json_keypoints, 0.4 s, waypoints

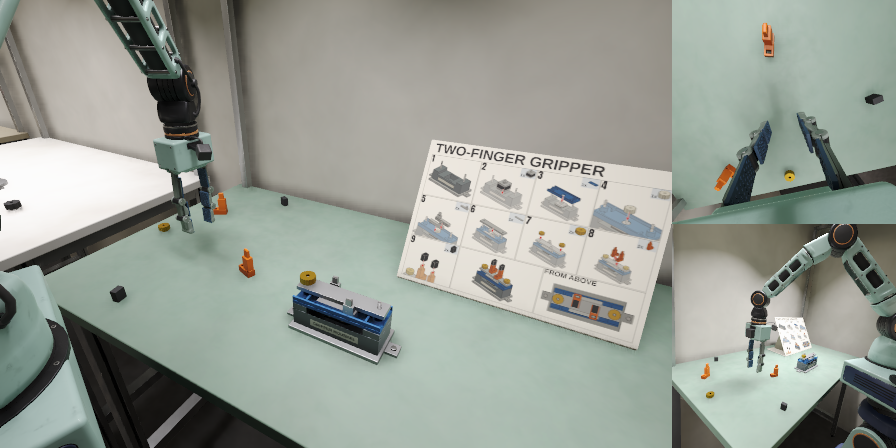R 374 378 96, 0 -1 -100, -94 -33 1, 48. Base. Camera 123 -346 460, 60 65 -47, 74 -67 1
{"arm": {"points": [374.5, 378.4, 216.0, 406.2, 388.7, 95.8, 342.0, 366.3, 96.2]}, "base": [0.0, 0.0, 0.000]}

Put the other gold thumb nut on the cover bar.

{"arm": {"points": [349.0, 534.5, 189.8, 372.9, 559.5, 69.9, 326.2, 510.1, 69.6]}}
